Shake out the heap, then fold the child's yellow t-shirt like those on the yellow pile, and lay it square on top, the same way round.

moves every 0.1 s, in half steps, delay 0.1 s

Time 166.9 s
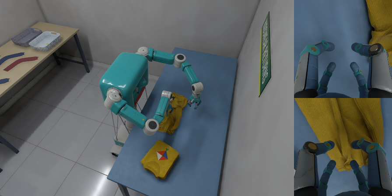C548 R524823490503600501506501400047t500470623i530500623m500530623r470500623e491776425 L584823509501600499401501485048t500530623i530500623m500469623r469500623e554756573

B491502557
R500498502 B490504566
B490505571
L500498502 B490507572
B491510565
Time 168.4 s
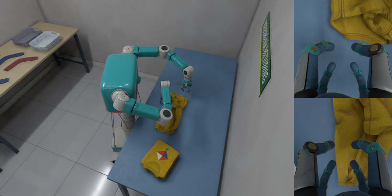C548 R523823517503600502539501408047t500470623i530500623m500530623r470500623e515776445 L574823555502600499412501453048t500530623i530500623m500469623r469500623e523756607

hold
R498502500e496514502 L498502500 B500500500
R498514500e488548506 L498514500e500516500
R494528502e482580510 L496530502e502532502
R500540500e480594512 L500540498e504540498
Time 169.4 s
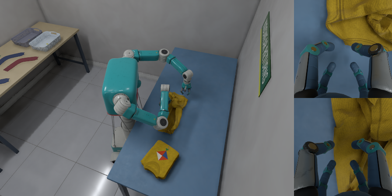C548 R523833517502600502539501408047t500470623i530500623m500530623r470500623e508803450 L573833555502600499412501453048t500530623i530500623m500469623r469500623e523765607

hold
L498498502
R498496504 L496498502
R502492512 L498498498
R504488520502500498500e512482512 L498498494
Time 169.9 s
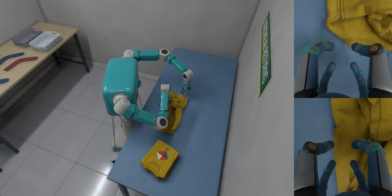C548 R523833518502600502539501408047t500470623i530500623m500530623r470500623e508803450 L574833555502600499412501453048t500530623i530500623m500469623r469500623e523765607

R506484530e520468514 L498496488500502500500
R508482536504500498500e526460518 L498494484
R512480546504500496500e524460528 L498496482500504500500
R516480556504500496500e516470542 L498496478500504500500
R518482566506500496500e508478554 L498494476500504498500
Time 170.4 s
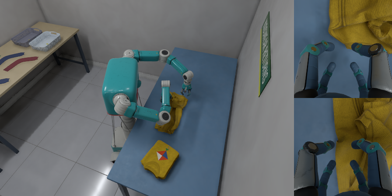C548 R527828530505600505539503408047t500470623i530500623m500530623r470500623e514793458 L574833550502600499411501455048t500530623i530500623m500469623r469500623e524765603

R522488570506500496500 L496496472500504498500
R526494572504500496500 L496496472500504500500
R526502572 L498494472500504500500
R524506566 L498494476500504500500
R522510558 L498494478500504500500
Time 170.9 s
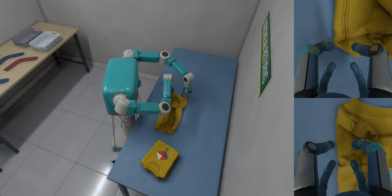C548 R534828549507599508539505408047t500470623i530500623m500530623r470500623e514788476 L573832543502600499409502458048t500530623i530500623m500469623r469500623e524765596

R518510546 L498496482500504500500
R514510536 L498496484
R510510528 L498496488500502498500
R508506522 L498496492
R504502512
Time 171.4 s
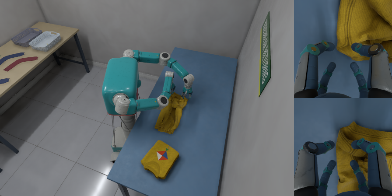C548 R537831558506599508539505408047t500470623i530500623m500530623r470500623e511786485 L573832539503600499408502461048t500530623i530500623m500469623r469500623e524765593

R500498502500500498500
hold
hold
R498504500 L498502498
R498510502 L500510498
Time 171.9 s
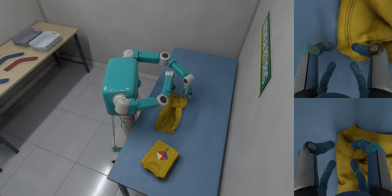C548 R538832559507599508539505408047t500470623i530500623m500530623r470500623e511785487 L573832539503600499408502461048t500530623i530500623m500469623r469500623e524765593

R498518502 L500520498
R498526502500500502500 L500528500
R496530502e498504500 L500532498498500500500
R496528502502500502500 L502530498
R498520500e502500498 L500522498
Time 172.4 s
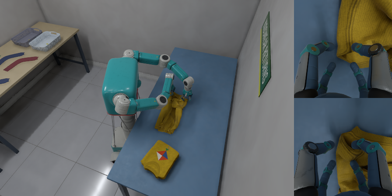C548 R538839560506599509539506408047t500470623i530500623m500530623r470500623e510787487 L574840539502600499408501461048t500530623i530500623m500469623r469500623e523770590

R498512502e502496502 L500514500
R500504500
R498500500
hold
hold
R498498500m500501500 L498498500
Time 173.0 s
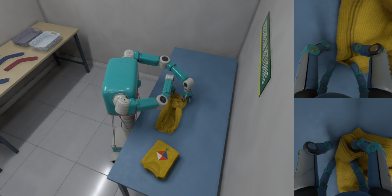C548 R538841560506599509539506408047t500470623i530500623m500530623r470500623e510787487 L574842539502600499408502461048t500530623i530500623m500469623r469500623e523771590

R498500500 L498500500
R498502500 L498502500
R498504500 L498504500
Rt500503499i496500499m500497499r504500499 Lt500498500i496500499m500504499r504500499
R498502502t500510497i485500495m500486496r514500496 L498500500t500489497i483500494m500517494r518500494
R500502502t500504499i495500499m500496499r505500499 L500500500t500479491i470500485m500530485r531500485
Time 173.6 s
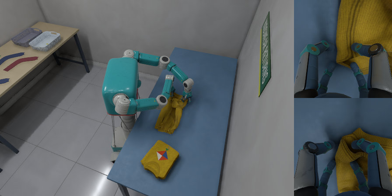C548 R538843560505599509539506408046t500470623i530500623m500530623r470500623e510787487 L574843539502600499408502461047t500530623i530500623m500470623r470500623e523772590

R500502500t500510497i486500495m500486495r514500495 L500502500t500477488i468500482m500532482r532500481
R498502500t500496501i506500502m500505502r495500502 L498502498t500488495i484500493m500516493r516500492
R498504500t500495502m500508504 L498502498t500500502i499500503m500504501r504500501
Rm500511504 L498504500t500503504i503500505m500500503r500500503
R500504498t500498501m500511504 L498504500t500503503i505500504m500499502r499500502
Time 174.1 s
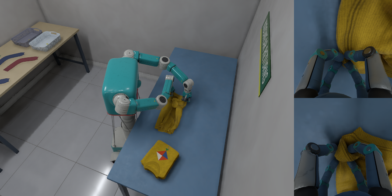C548 R537844560506599509539506408035t500473623i525500622m500522621r475500622e509788488 L574845538502600499408502461010t500513618i507500616m500490617r490500617e523773589

R500504498m500512504 L500504500t500503502i505500503m500498502r498500502
Rm500512504 L500502500t500502502i505500503m500497502r497500502
Rm500513504 L500504500t500503502i504500502m500496502r496500502
Rm500514504 Li504500502m500496502r496500502
R502504496m500514504 L498502500t500503502m500497502r497500502
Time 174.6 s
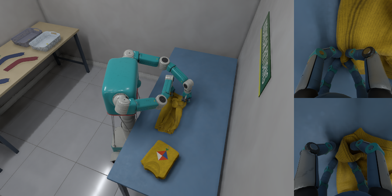C548 R537843560506599509540506408038t500472623i527500623m500524622r473500623e509788488 L574846539503600499408502461016t500515620i513500620m500486620r487500620e523773588

R502504496m500514504 Lt500504503i503500502r497500502
Rt500502499i497500499m500502501r503500499 Li503500501m500498501r497500501
R502504496t500511496i486500495m500487496r515500495 Lt500507503i505500501m500496501r495500501
Rt500502499i497500499m500498500r504500499 Lt500509502i507500501m500493501r492500501
R500502498t500510497i486500495m500486495r514500495 Lt500510502i507500501m500493501r492500501
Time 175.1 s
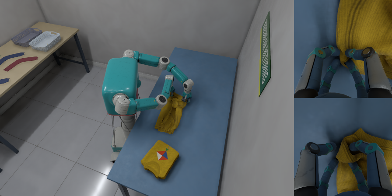C548 R538843560506599509539506408033t500476622i523500621m500523621r477500622e509788488 L574845539502600498408502461019t500515621i517500622m500483622r484500622e523773589

Rt500495503i505500503m500505503r495500503 Lt500510503i505500501r492500502
R498500500t500499501i501500501m500501501r500500501 Lt500510503r493500502
Rt500503500i496500500m500496500r504500499 Lt500510504r493500502
R500502500t500498501i505500502m500508504r494500502 Lt500510504r493500502
Rt500500501i501500501m500503502r499500501 Lt500502501i494500498m500506498r503500499
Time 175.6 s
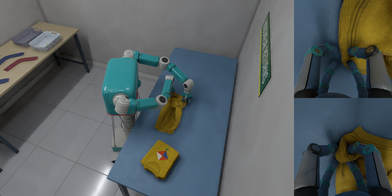C548 R538844560506599509539506408024t500479622i519500621m500516620r482500621e509788488 L574845539503600498408502461032t500521621i524500623m500476623r478500622e523773588

Rt500503499i496500499m500498500r505500499 L496504500t500491496i481500491m500519491r518500492
Rt500508497i489500496m500493498r512500496 L498504500t500482491i471500483m500529483r529500484
R500502500t500506498i492500497m500495499r509500497 Lt500482491i474500484m500526484r526500484
Rt500509496i487500494m500488495r514500493 Lt500482489i477500483m500525482r525500482
Rt500512493i483500490m500483490r518500489 L498498500t500485491i480500485m500523483r524500483
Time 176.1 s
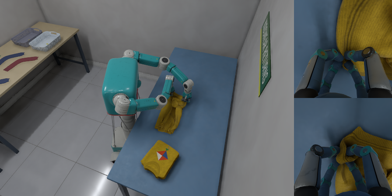C548 R538844560506599509539506408015t500484621i513500620m500513619r488500620e509788488 L574846539502600499408501461007t500511617i506500615m500491616r490500617e523774588

R498502500t500509496i487500493m500486493r515500492 L498500500t500486492i481500487m500522485r523500485
Rt500505499i492500497m500490496r511500495 L498502502t500488493i483500489m500519487r521500487
Rt500502500i496500499m500493498r508500497 Lt500490495i486500492m500517490r518500490
R498502500t500501500i498500499m500495499r505500498 L500502500t500492496i489500494m500514492r515500492
Rt500500501i500500501m500497500r503500499 L500504500t500495498i492500496m500511494r512500494
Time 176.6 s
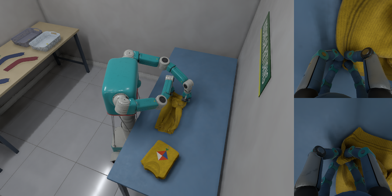C548 R538844560506599509539506408009t500488620i509500619m500511619r490500620e509788488 L574846539503600498408502461006t500511618i506500617m500491618r490500618e523774589

Rt500499501i501500501m500499501r501500500 Lt500497499i496500498m500507496r508500496
R500504500t500503499i496500498m500494498r507500497 Lt500491495i488500492m500516490r517500490
Rt500508496i490500495m500489495r512500494 L498502500t500486492i481500486m500522484r523500484
Rt500515491i481500487m500479487r522500485 Lt500481487i475500479m500528477r529500476
R498502500t500522484i471500475m500469475r532500473 Lt500480486i474500477m500529475r530500475
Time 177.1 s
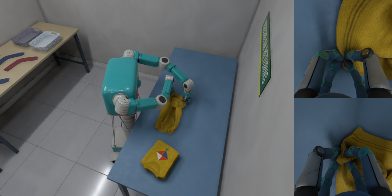C548 R538844560506599509539506408009t500488621i509500620m500511620r490500621e509788488 L574846538503600498408502461006t500511619i506500617m500491619r490500619e523774588

Rt500523483i469500473m500467472r533500470 Lt500480485r531500474
R500502500t500523483i469500473r533500470 L498504502i474500476m500529474
Rt500522482i469500472
Rm500467472
hold
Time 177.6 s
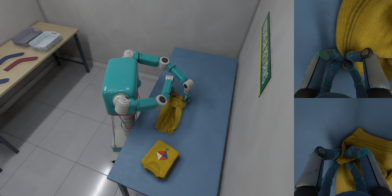C548 R538844560506599509539506408007t500490620i508500619m500510619r491500620e509788488 L574846538503600498408502461005t500510618i506500617m500492618r490500619e523774589

hold
hold
hold
hold
hold
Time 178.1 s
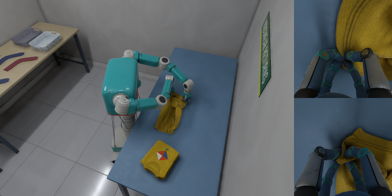C548 R538844560506599509539506408006t500490620i508500619m500510619r491500620e509788488 L574846538503600498408502461005t500510618i506500617m500492618r490500619e523774589

hold
R498494498 L500496500
R498484496 L498488500
R498472494498500500500 L498478500
R494462494 L498468500
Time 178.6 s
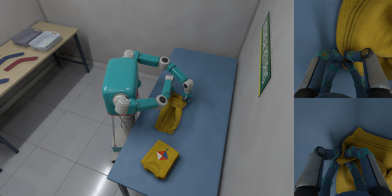C548 R538843560505599509539506408006t500490620i508500619m500510619r491500620e510788487 L574845538502600499408502461005t500510618i506500617m500492618r490500619e523773589

R490456488 L496460498502502500500
R490450482500500502500 L496454498
R488446476 L494448496500500500500
R486444472 L492446496
R482446466 L490444490498500502500
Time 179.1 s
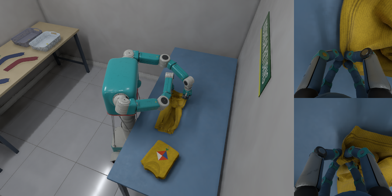C548 R536831555505600508539506408006t500490620i508500619m500510619r491500620e513785483 L574835538502600499408502461005t500510618i506500617m500492618r490500619e524767591

R480448460498500502500 L490444486498500502500
R480456458e514488460 L490448486498500500500
R480462460 L488456486498500500500
R482468462 L488462486496500500500
R486476468 L490470488
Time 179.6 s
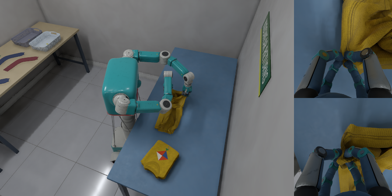C548 R531819545505600507540505408006t500490620i508500619m500510619r491500620e517782472 L571821535502600497408500461005t500510618i506500617m500492618r490500619e525760592

R488482474 L492476492
R490486480 L494482492
R494492490 L496488496
hold
R498498500
